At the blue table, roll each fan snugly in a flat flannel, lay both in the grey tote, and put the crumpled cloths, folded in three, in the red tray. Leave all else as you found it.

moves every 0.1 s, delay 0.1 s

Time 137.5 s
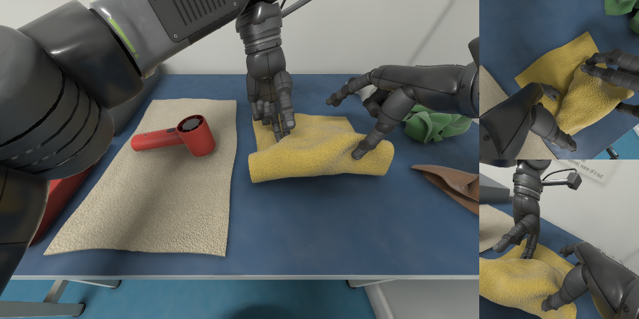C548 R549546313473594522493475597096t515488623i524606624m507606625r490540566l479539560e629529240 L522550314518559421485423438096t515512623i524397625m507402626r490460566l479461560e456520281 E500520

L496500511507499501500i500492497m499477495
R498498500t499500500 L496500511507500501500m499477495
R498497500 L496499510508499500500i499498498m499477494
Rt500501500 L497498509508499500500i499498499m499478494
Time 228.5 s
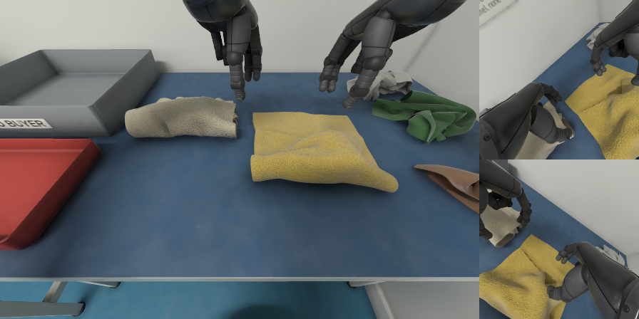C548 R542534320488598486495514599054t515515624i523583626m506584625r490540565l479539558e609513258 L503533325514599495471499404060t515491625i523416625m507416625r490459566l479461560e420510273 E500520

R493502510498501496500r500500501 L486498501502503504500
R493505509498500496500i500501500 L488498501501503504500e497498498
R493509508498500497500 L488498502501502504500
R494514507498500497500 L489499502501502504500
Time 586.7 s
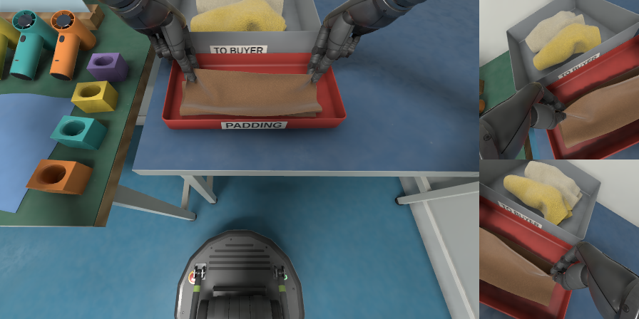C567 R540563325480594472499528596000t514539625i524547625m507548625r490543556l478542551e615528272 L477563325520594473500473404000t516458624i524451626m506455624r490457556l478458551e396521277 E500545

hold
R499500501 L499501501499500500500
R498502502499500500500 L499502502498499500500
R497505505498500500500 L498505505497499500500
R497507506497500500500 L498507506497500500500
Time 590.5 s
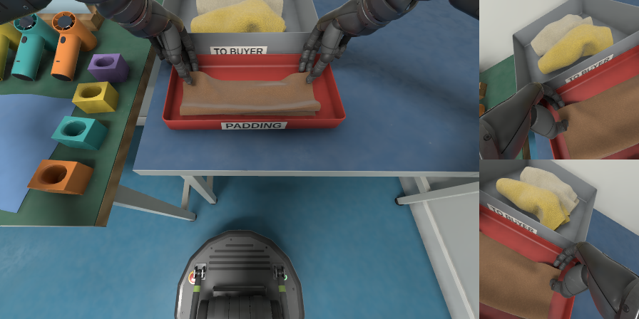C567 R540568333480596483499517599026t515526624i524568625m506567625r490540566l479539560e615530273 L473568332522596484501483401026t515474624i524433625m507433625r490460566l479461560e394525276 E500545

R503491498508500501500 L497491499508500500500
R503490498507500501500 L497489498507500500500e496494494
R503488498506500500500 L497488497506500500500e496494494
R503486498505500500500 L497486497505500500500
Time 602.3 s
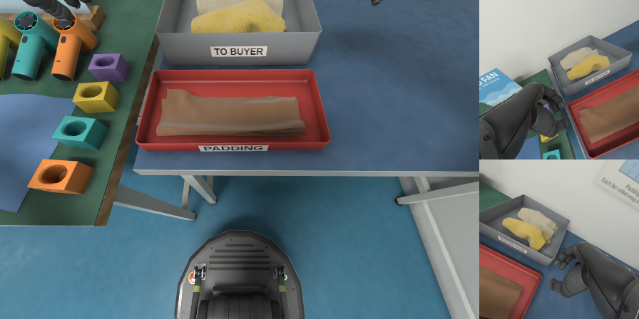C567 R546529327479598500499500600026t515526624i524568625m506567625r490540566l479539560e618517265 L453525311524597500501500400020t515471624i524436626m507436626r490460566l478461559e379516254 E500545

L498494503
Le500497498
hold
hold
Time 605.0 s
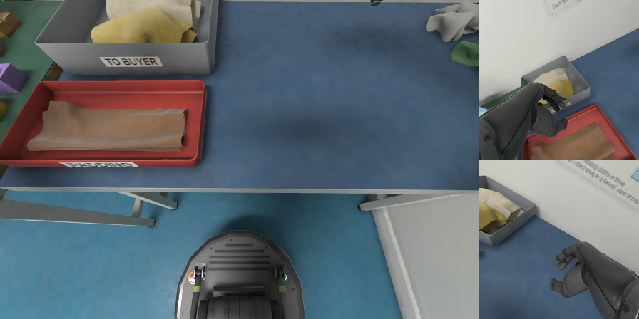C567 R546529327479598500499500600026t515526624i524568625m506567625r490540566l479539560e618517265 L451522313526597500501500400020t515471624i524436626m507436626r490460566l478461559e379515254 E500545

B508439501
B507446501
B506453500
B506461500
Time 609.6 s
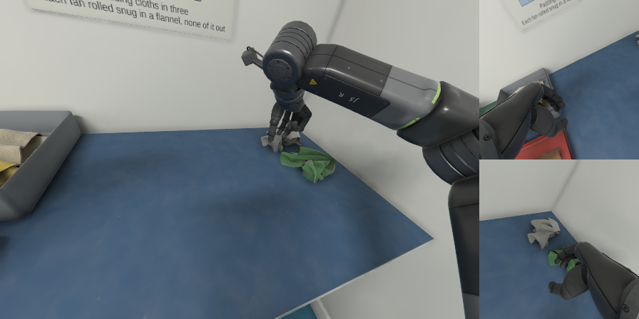C536 R536553357495600506573500568038t515521624i524573626m506573625r490540566l479539560e588518298 L427530284524597509536500407020t515471624i524436626m507436626r490460566l478461559e380524203 E478516

R516512511499521499500e486498504
R515515511499520499500e485503507
R515516511498520499500e484504507
R516516511498520499500e483503507
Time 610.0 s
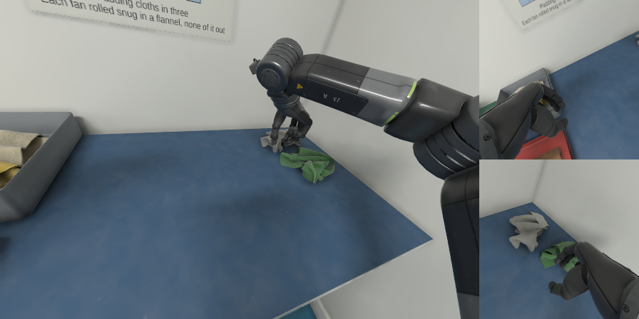C536 R542559362497600505589500546038t515521624i524573626m506573625r490540566l479539560e583517300 L426531284524597509536500407020t515471624i524436626m507436626r490460566l478461559e380524203 E478516

R516516510498521499500e483505507
R516518509499521499500e484508508
R515519509499520500500e485513510
R515520509498520500500
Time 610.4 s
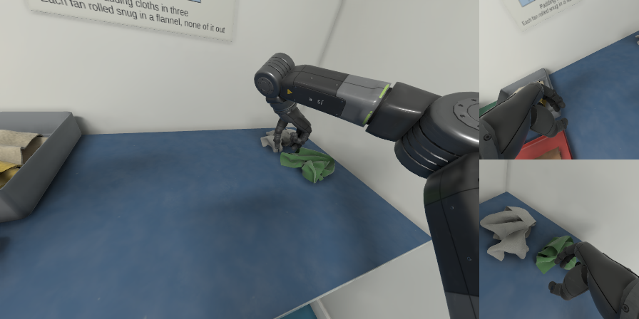C536 R548565366499600503598500520038t515521624i524573626m506573625r490540566l479539560e578518302 L427531284524597509536500407020t515471624i524436626m507436626r490460566l478461559e380524203 E478516

R515519509498520500500
R513516507499517499500
R510512505499512500500
R506506501500507500500
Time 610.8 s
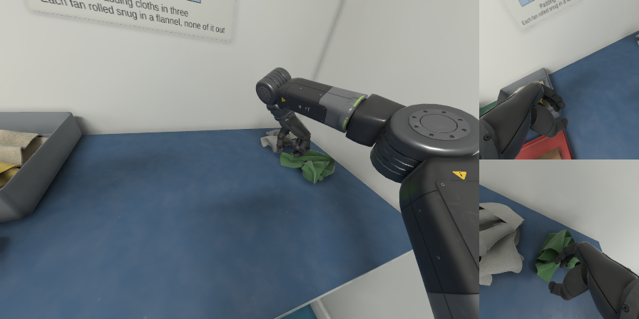C536 R553573370500600501600500494038t515521624i524573626m506573625r490540566l479539560e572524306 L427531284524597509536500407020t515471624i524436626m507436626r490460566l478461559e380524203 E478516

hold
hold
hold
hold
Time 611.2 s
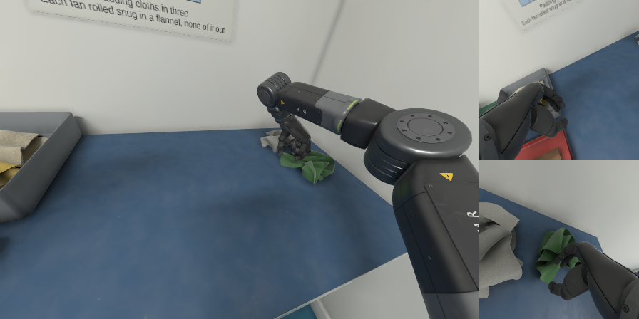C536 R554575370500600500599500488038t515521624i524573625m506573625r490540566l479539560e572526307 L427531284524597509536500407020t515471624i524436626m507436626r490460566l478461559e380524203 E478516

R500501500
R501503500
R501506500
R501508499499500500500
R500510499
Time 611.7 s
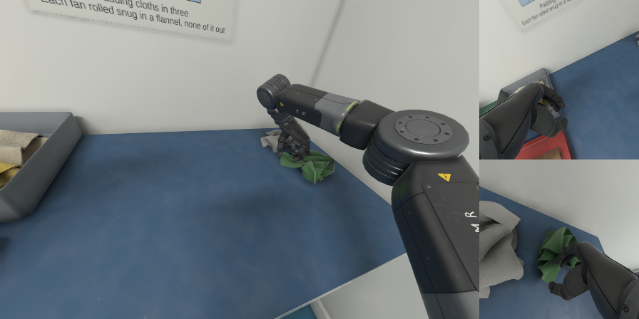C536 R554577371500600500599500488038t515521624i524573625m506573625r490540566l479539560e572526307 L427531284524597509536500407020t515471624i524436626m507436626r490460566l478461559e380524203 E478516

R500510499
R500508499
R501505499
R501503499
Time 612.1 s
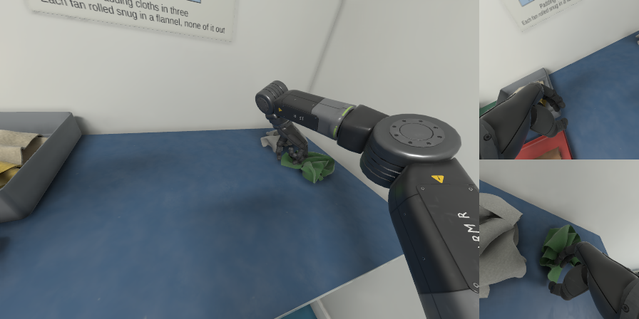C536 R554581371500600499599500488038t515521624i524573625m506573625r490540566l479539560e571528307 L427531284524597509536500407020t515471624i524436626m507436626r490460566l478461559e380524203 E478516

hold
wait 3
R500500499
R500501499
R500502499
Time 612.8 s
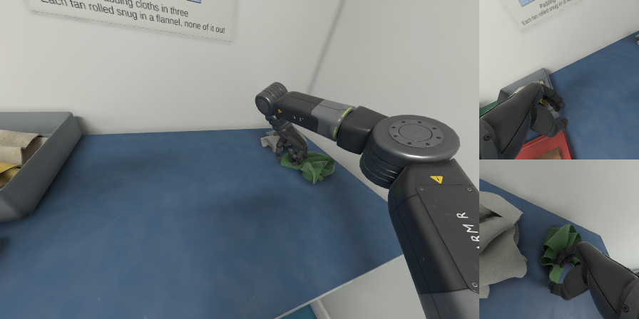C536 R554581371500600500599500488038t515521624i524573625m506573625r490540566l479539560e572529307 L427531284524597509536500407020t515471624i524436626m507436626r490460566l478461559e380524203 E478516

R501502499
hold
R501501499i499500500
hold
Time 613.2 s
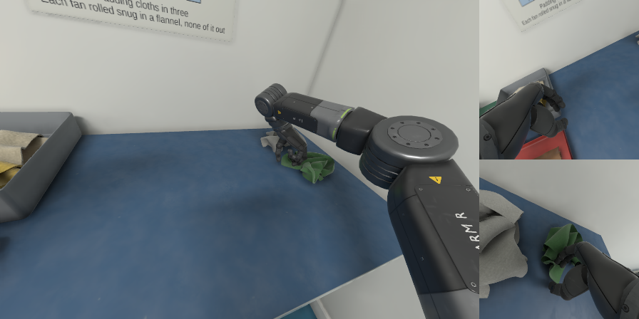C536 R554582371500600500599500488038t515521624i524573625m506573625r490540566l479539560e572529308 L427531284524597509536500407020t515471624i524436626m507436626r490460566l478461559e380524203 E478516

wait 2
Rt500501500
Rt500505500i500495500m500495500
R502501499
R503501499t500505500m500495500
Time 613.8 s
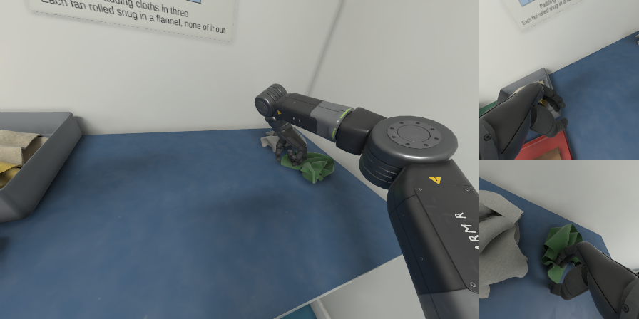C536 R554582371501600500599499488036t515522624i523573625m506572625r490540566l479539560e572529308 L426531284524597509536500407020t515471624i524436626m507436626r490460566l478461559e380524203 E478516

R503501499t500504500i500494500m500495500
R502501498t500504500i500495500m500495500
R502501498t500504500i500495500m500495500
R503501499t500504500i500494500m500495500
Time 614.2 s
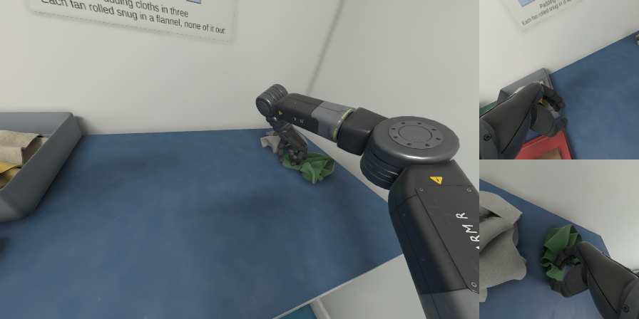C536 R555582371501600500599499488024t515527624i524568626m506565625r490540566l479539560e572529308 L426531284524597509536500407020t515471624i524436626m507436626r490460566l478461559e380524203 E478516

R503502499t499504500i500493500m500495500
R503502499t499504500i500493499m500495500
R502501499t500504500i500492499m500495500
R502501499500499501500t500505500i500493499m500495500
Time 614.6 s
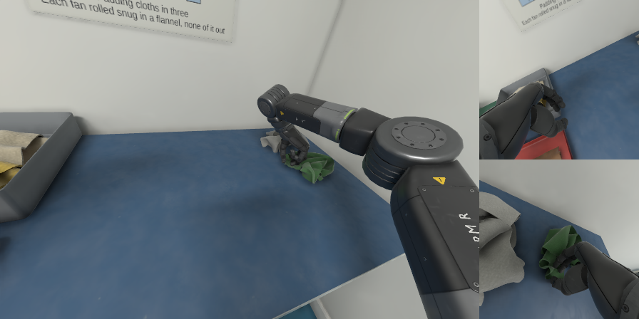C536 R557582371501600500599499488014t515532624i524563626m506559625r490540566l479539560e573529308 L426531284524597509536500407020t515471624i524436626m507436626r490460566l478461559e380524203 E478516

R502501499t500505500i500494500m500495500
Rt500505500m500495500
R500502499t500505500i499499500m500495500
R500502499t500506500m500495500
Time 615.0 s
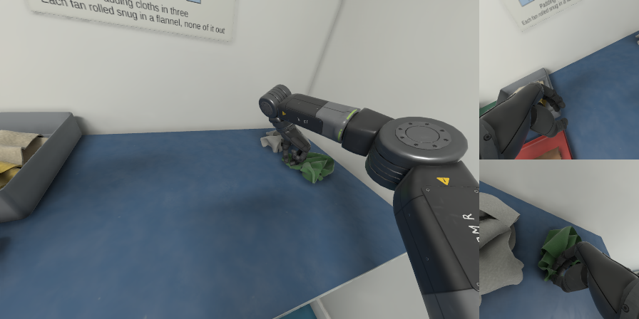C536 R557582371501600500599499488004t515537625i524558626m506553626r490540566l479539560e574529307 L426531284524597509536500407020t515471624i524436626m507436626r490460566l478461559e380524203 E478516

Rt500507499m500495499
R500501499t500508499
Rt500508499i500499499
Rm500498500
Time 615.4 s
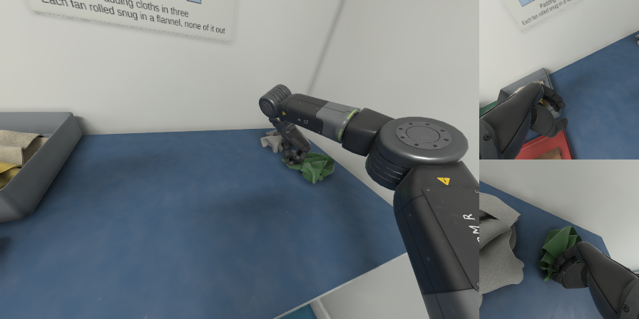C536 R557582371500600500599500489000t515540625i524559626m506549626r490540566l479539560e575529307 L426531284524597509536500407020t515471624i524436626m507436626r490460566l478461559e380524203 E478516

Rt502517493i499490497m499492496r500500499l500500499
Rt503532485i497482494m498484491r500500497l501500497
Rt505541477i495478491m497479486
Rt505537479r500500497l501501497
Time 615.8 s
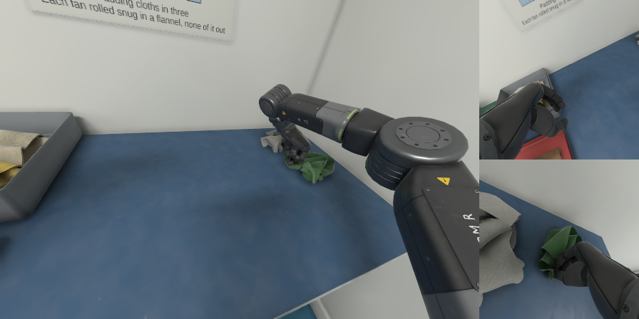C536 R557582371500600500599500489000t516546624i524555625m506546625r490540565l479539559e575529307 L427531284524597509536500407020t515471624i524436626m507436626r490460566l478461559e380524203 E478516

Ri495484492m498485490r500500497l501501497
Rt504526483m498490493r500500497
Rr500500497l500500498
Rr500501497l500500498
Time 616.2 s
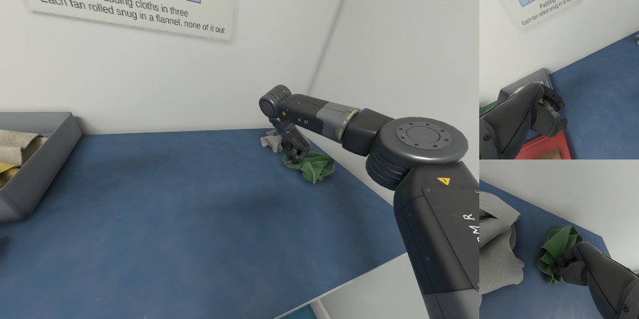C536 R557583371500600500599500489000t515556621i523550624m505539621r490540561l479540555e575529307 L427531284524597509536500407020t515471624i524436626m507436626r490460566l478461559e380524203 E478516

Rm499490494l500500498
Rr500501498l500501498
Rr500501498
Rl500501499
Rr499501499l500501499
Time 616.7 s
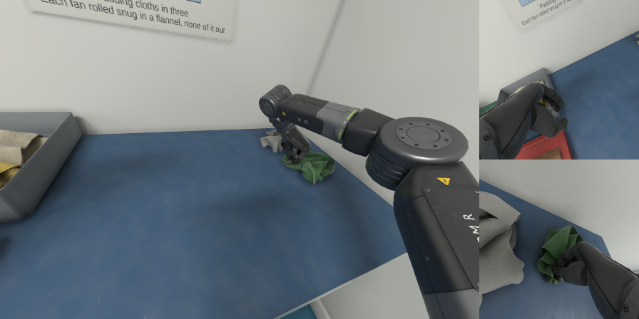C536 R557583371500600500599500489000t514556621i523550624m505539621r490541557l479541552e575529307 L427531284524597509536500407020t515471624i524436626m507436626r490460566l478461559e380524203 E478516

Rr499501499
Rr499501499
Rr500501499
hold
R500497499
R500495498
R500491498
R500489498
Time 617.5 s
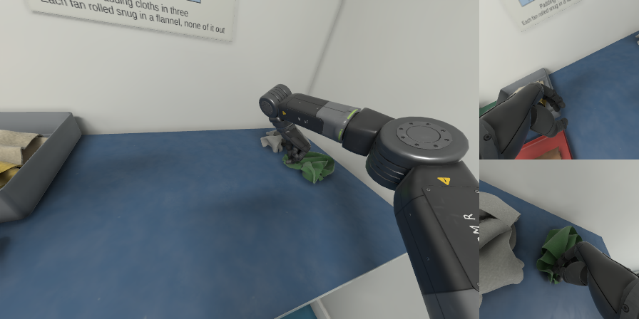C536 R557582370500600500599500489000t514556621i523550624m505539621r490543556l478542551e575529307 L427531284524597509536500407020t515471624i524436626m507436626r490460566l478461559e380524203 E478516

R500487499
R500488499
R500488499
R500489498
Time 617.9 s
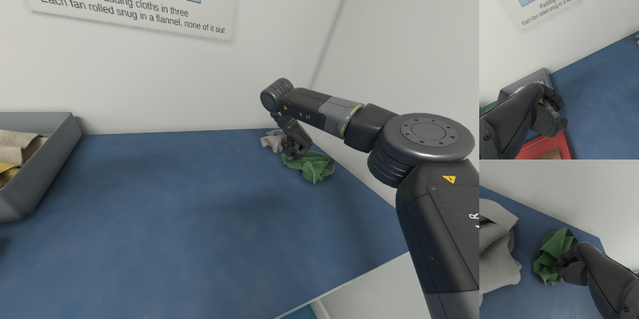C536 R557578370500600500599500489000t514556621i523550624m505539621r490543556l478542551e574527306 L427531284524597509536500407020t515471624i524436626m507436626r490460566l478461559e380524203 E478516

R500490498500501500500
R500492499
hold
Rt502504497i499496498m500504501r500501499
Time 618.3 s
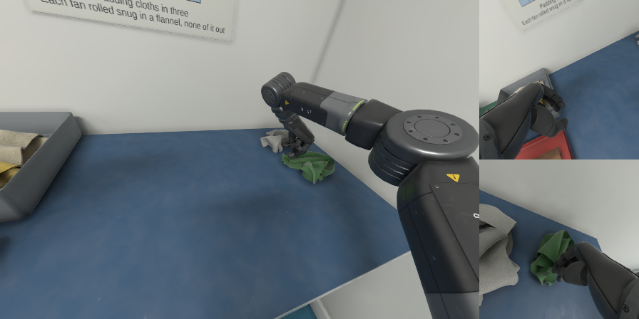C536 R557574370500600500599500488000t514556621i523550624m505539621r490543556l478542551e573526306 L427531284524597509536500407020t515471624i524436626m507436626r490460566l478461559e380524203 E478516

Rt502499500i501498500m500507501r500501498l500501498
Rt503497501i501499501m500508502
Rt502496501i501499501r500501498
Rt500490503i501501501m500509504r500501500
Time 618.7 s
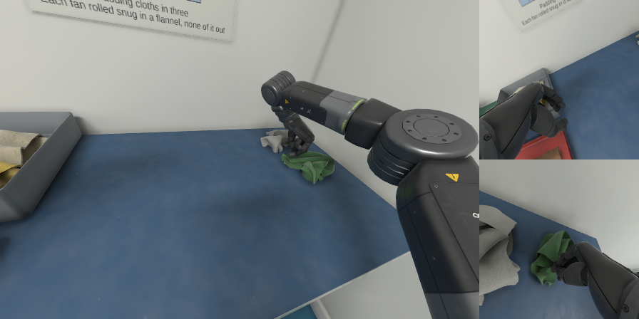C536 R557574370500600500599500488000t515555620i525551625m505542619r490544554l478543549e573526306 L427531284524597509536500407020t515471624i524436626m507436626r490460566l478461559e380524203 E478516

Rt500490503i500501501m499508504r500499503l501499503
Ri500501501r500498505l501498504
Ri502502500m498508504l501498504
R500498499500497500500t499487503i502506501m498511505r500499503l501499503
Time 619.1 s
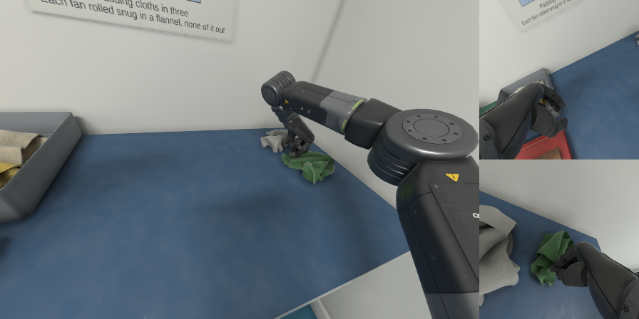C536 R557574370500600500599500488000t515553621i526552626m505542619r490543557l478542551e573526306 L427531284524597509536500407020t515471624i524436626m507436626r490460566l478461559e380524203 E478516

R499497499500494500500t499475504i503515503m499523506r500499504l501499504
R499495499501490500500t498463504i502525503m498532506r500499504l500499503
R499495499501487500500t498465503i501525502m498526503
R499494500500484500500t500481500i500515500m501517500r500500502l500500502
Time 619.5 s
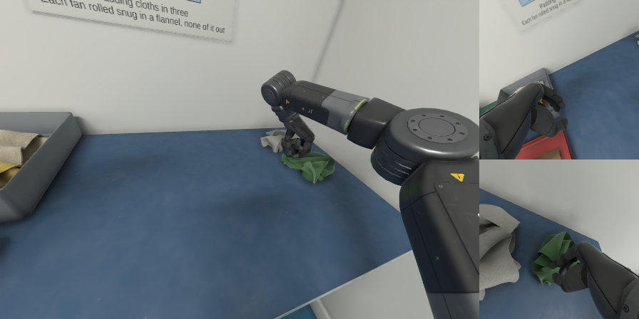C536 R557574370500600500600500495016t515532624i528564629m503563625r490541562l479540556e575525305 L427531284524597509536500407020t515471624i524436626m507436626r490460566l478461559e380524203 E478516

R498494500500483500500i499509498r500500502
R498495500500483500500t501499499i498505497m503504500l500500502
R498495500500484500500i498504497r500500502l500500502
R499496501500484500500t500501500i499502498
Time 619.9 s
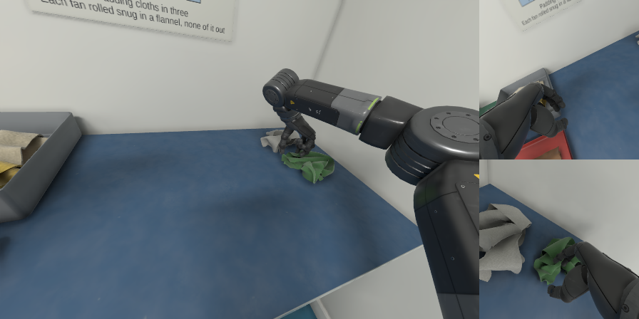C536 R556572371500600500599500516049t514514624i526577628m504579625r490541564l479540558e580523304 L427531284524597509536500407020t515471624i524436626m507436626r490460566l478461559e380524203 E478516

R499496500500483500500i499501499
R499497500500483500500r500499501
R498496500501483501500m501499500
R499497500501484501500i499500499
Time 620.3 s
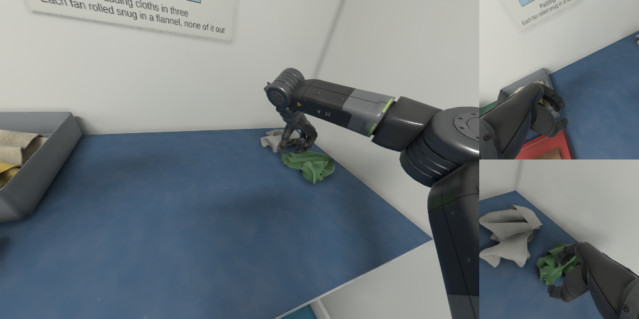C536 R555571371500600500593500538049t515515624i525579626m505579625r490541566l478540559e584522302 L426531284524597509536500407020t515471624i524436626m507436626r490460566l478461559e380524203 E478516

R499497500500484500500
R499498500500483500500
R499498500500483500500 L500499499
R500499500500483500500
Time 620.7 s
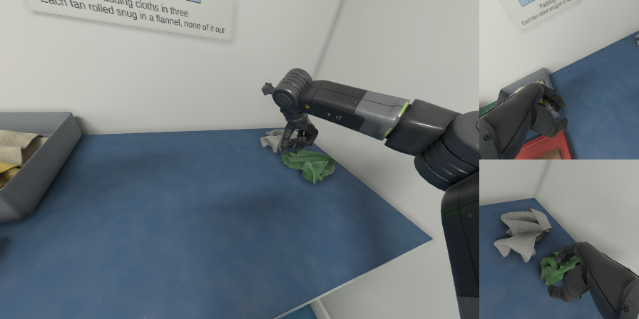C536 R554570372500600500582500557049t515515624i524578625m506579625r490540566l478540559e590522300 L426531284524597509536500407020t515471624i524436626m507436626r490460566l478461559e380524203 E478516

R500499500500482500500
R500500500500481500500
R500500500501480500500e516502492
R499500500501479500500
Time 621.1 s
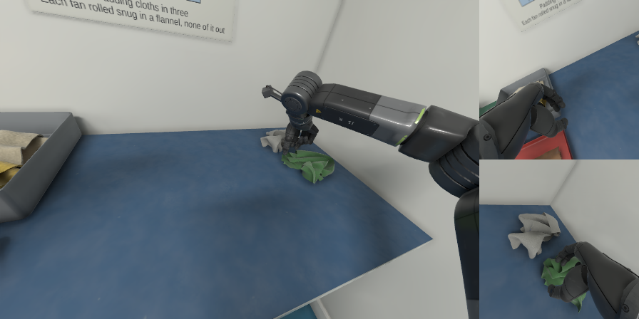C536 R554570372500600500566500575049t515515624i524578625m506579625r490540566l478540559e595523297 L426531284524597509536500407020t515471624i524436626m507436626r490460566l478461559e380524203 E478516

R499500500500479500500
R500501500500480501500
R500501500500481501500
R500502499500484500500
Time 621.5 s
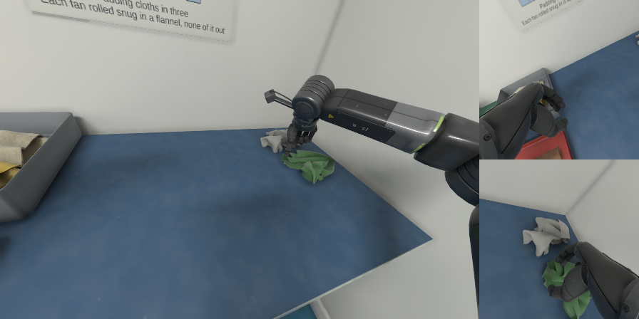C536 R554571372500600500543500590049t515515624i524578625m506579625r490540566l478540559e601525295 L426531284524597509536500407020t515471624i524436626m507436626r490460566l478461559e380524203 E478516

R500502499500486500500
R500502499500490500500
R500503500500493500500
R499503500500496500500
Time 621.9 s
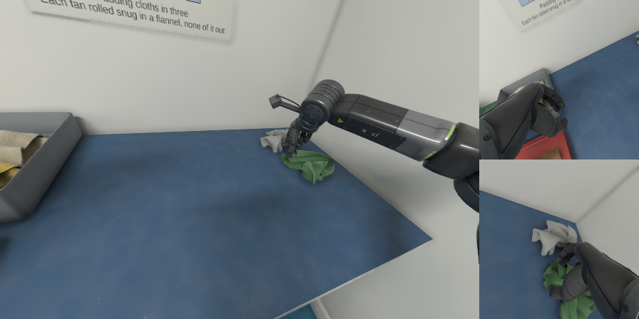C536 R554572373500600500525500597049t515515624i524578625m506579625r490540566l478540559e606527293 L426531284524597509536500407020t515471624i524436626m507436626r490460566l478461559e380524203 E478516

R500505499500497500500
R500505499
R501507499
R500507499501499500500
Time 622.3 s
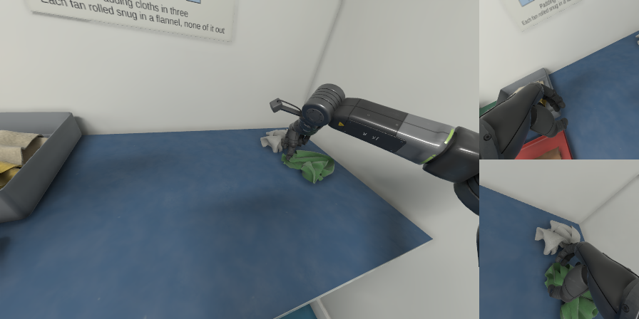C536 R554574373500600500520500598049t515515624i524578625m506579625r490540566l478540559e606528293 L426531284524597509536500407020t515471624i524436626m507436626r490460566l478461559e380524203 E478516

R500509499
R500509499500499500500
R500510499
R500509499
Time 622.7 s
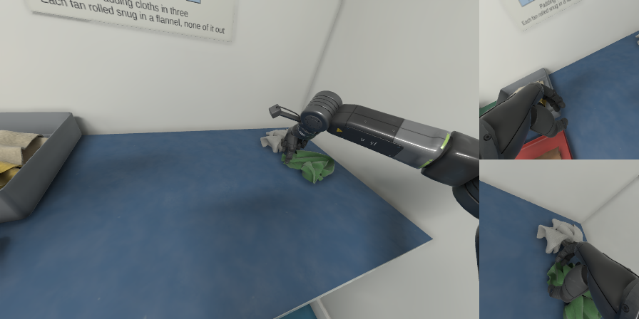C536 R554578373500600500519500598049t515515624i524578625m506579625r490540566l478540559e607530293 L426531284524597509536500407020t515471624i524436626m507436626r490460566l478461559e380524203 E478516

R500507499
R500504499
hold
hold
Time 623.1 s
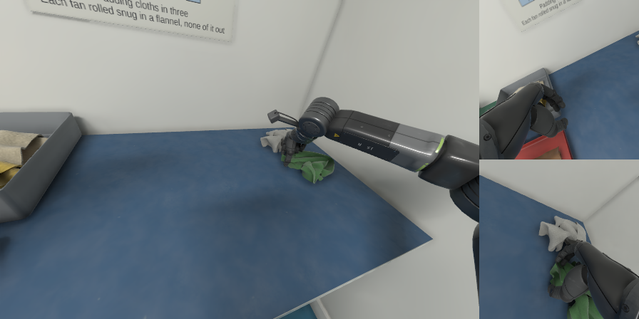C536 R554581373500600500519500598049t515515624i524578625m506578625r490540566l478540559e607531293 L426531284524597509536500407020t515471624i524436626m507436626r490460566l478461559e380524203 E478516

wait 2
R500499499
R500500499
R500501499
hold
R500500499
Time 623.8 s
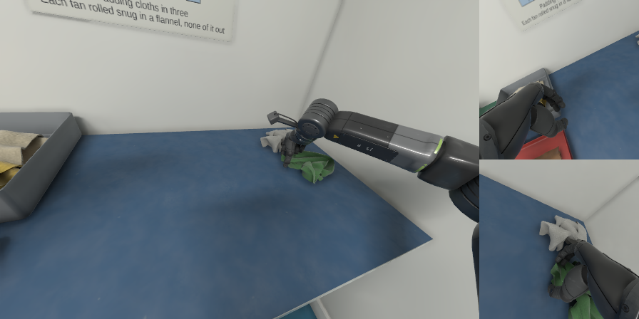C536 R554582373500600500519500598049t515515624i524578625m506578625r490540566l478540559e607531293 L426531284524597509536500407020t515471624i524436626m507436626r490460566l478461559e380524203 E478516

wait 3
Rt500504500i500497500m500497500
Rt500505500i500495500m500495500
hold
Rt500504500i500496500m500495500
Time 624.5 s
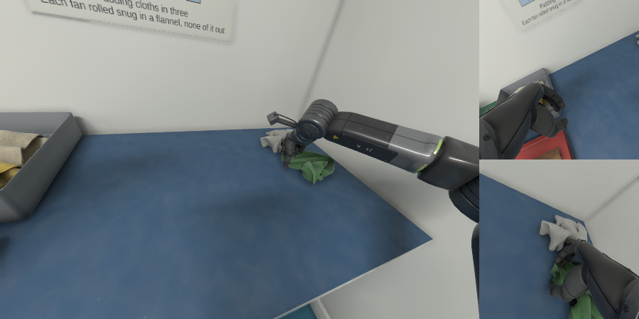C536 R554582373500600500519500598042t515518624i524575625m506575625r490540566l478540559e607531293 L426531284524597509536500407020t515471624i524436626m507436626r490460566l478461559e380524203 E478516

R500499499t500504500i500496500m500496500
Ri500496500m500496500
R500500499t500504500i500496500m500496500
R500501499t500504500i500496500m500496500
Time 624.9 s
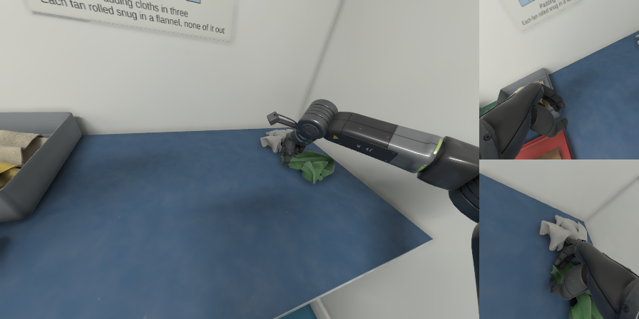C536 R554582373500600500519500598033t515522624i524570625m506570625r490540566l478540559e607531293 L426531284524597509536500407020t515471624i524436626m507436626r490460566l478461559e380524203 E478516

Rt500504500i500496500m500495500
Rt500504500i500496500
R500501498t500504500i500496500m500495500
Rt500504500i500496500m500495500
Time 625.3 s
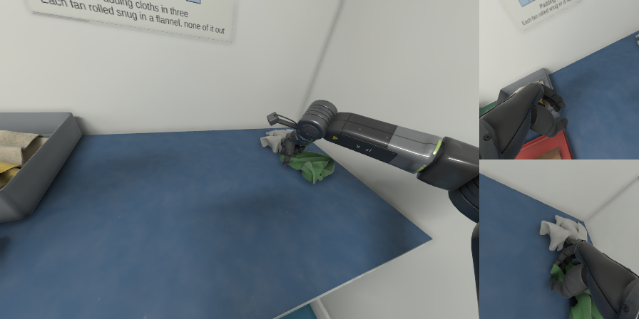C536 R554583373500600500519499598025t515527624i524566625m506567625r490540566l478540559e607532293 L426531284524597509536500407020t515471624i524436626m507436626r490460566l478461559e380524203 E478516

R500501498t500504500i500496500m500499500
Rt500504500i500496500
R500500498t500504500i500496500
Rt500505500i500495500
